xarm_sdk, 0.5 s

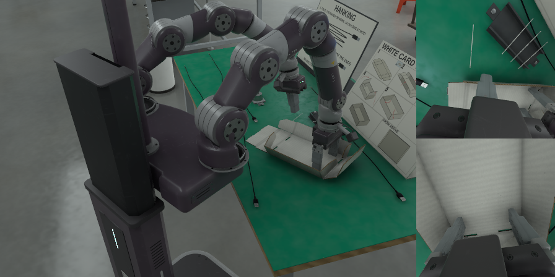R 435 -263 15, 0 0 -100, 100 4 0, 87. L 543 -61 78, 5 -20 -98, 3 -98 20, 0. Base. Camera -517 -801 838, 54 62 -56, 72 -69 -7
right.set_servo_cartesian([434.9, -262.6, 14.7, 180.0, -0.1, 92.1])
right.set_gripper_position(789)
left.set_servo_cartesian([543.0, -60.7, 78.3, 168.3, -2.6, 2.1])
left.set_gripper_position(0)
base.move(0.0, 0.0, 0.0)

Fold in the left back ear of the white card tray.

right.set_servo_cartesian([433.8, -262.6, 3.3, 180.4, -0.3, 92.5])
right.set_gripper_position(797)
left.set_servo_cartesian([505.6, -45.8, 26.5, 169.9, -0.3, 2.0])
left.set_gripper_position(32)
base.move(0.0, 0.1, 0.0)
